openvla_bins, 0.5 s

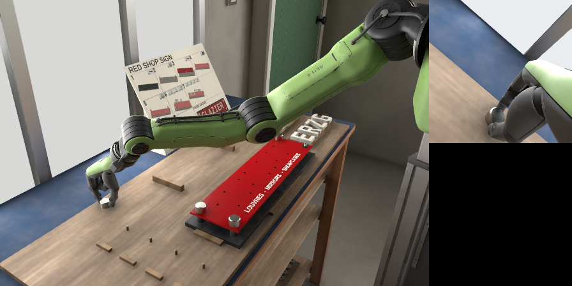R -272 142 934, -1 89 45, -92 -19 35, 9, tips 15 29 125, 15 62 126, 6 44 72, -10 40 63. Base. Camera 579, 1 -89 -45

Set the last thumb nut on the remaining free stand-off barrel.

128 115 121 128 131 130 0 128 129 128 128 127 128 128 128 125 128 129 125 128 128 128
